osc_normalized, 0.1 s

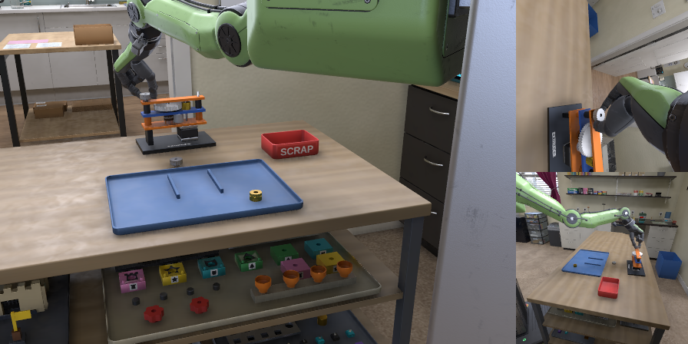R 714 -403 988, -4 -46 -88, 99 13 -11, 10, tips 15 30 124, 15 65 125, 6 44 63, -10 42 56. Base. Camera -135 445 1245, 51 -78 -36, -84 -54 -1

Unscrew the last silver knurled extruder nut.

[-0.005, 0.003, 0.000, -0.132, -0.036, 0.143, 1.00, 0.000, 0.000, 0.000, 0.000, 0.000, 0.000, 0.000, 0.000, 0.000, 0.000, 0.000, 0.000, 0.000, 0.000, 0.000]
